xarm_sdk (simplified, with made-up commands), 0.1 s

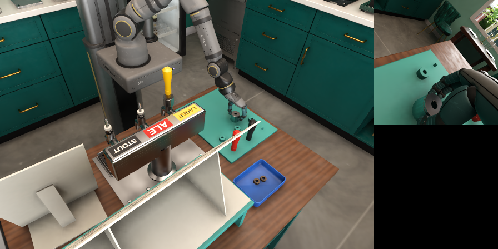R 510 197 36, 0 0 -100, 99 17 0, 32, tips 13 13 105, 20 59 106, 5 57 106. Base. Camera 968 -458 747, -54 46 -71, 63 77 2
arm.set_servo_cartesian([509.9, 196.7, 36.3, 179.8, 0.0, 99.8])
arm.set_gripper_position(343)
arm.move_thumb(12.6, 12.9, 104.7)
arm.move_index(20.4, 58.7, 105.8)
arm.move_middle(5.3, 57.3, 105.7)
base.move(0.0, 0.0, 0.0)

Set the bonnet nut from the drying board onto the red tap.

arm.set_servo_cartesian([509.4, 196.2, 41.3, 179.8, -0.1, 99.8])
arm.set_gripper_position(168)
arm.move_thumb(13.2, 22.4, 103.2)
arm.move_index(19.4, 52.7, 104.3)
arm.move_middle(5.3, 54.9, 104.2)
base.move(0.1, 0.0, 0.0)
